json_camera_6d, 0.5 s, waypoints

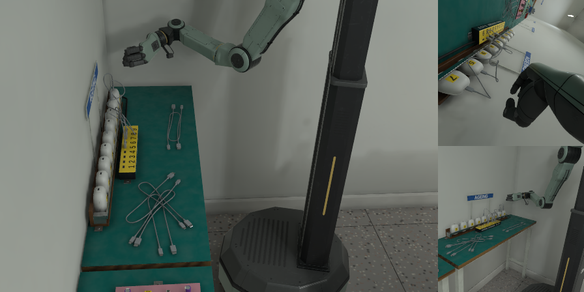R -380 -335 2055, -97 25 6, 8 53 -84, 4, tips 22 40 129, 24 73 130, 8 52 89, -13 48 80. Base. Camera 1114, 4 -83 -56
{"arm": {"position": [-0.380, -0.335, 2.055], "rotation": [0.241, 0.810, 0.535, 0.083, 0.532, -0.843], "gripper": 0.004, "thumb": [0.022, 0.040, 0.129], "index": [0.024, 0.073, 0.130], "middle": [0.008, 0.052, 0.089], "ring": [-0.013, 0.048, 0.080]}, "base": [0.000, 0.000, 0.000]}

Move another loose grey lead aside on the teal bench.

{"arm": {"position": [-0.317, -0.258, 2.018], "rotation": [0.694, 0.599, 0.398, 0.036, 0.524, -0.851], "gripper": 0.004, "thumb": [0.022, 0.040, 0.129], "index": [0.024, 0.074, 0.130], "middle": [0.008, 0.053, 0.089], "ring": [-0.013, 0.048, 0.080]}, "base": [0.000, 0.000, 0.000]}
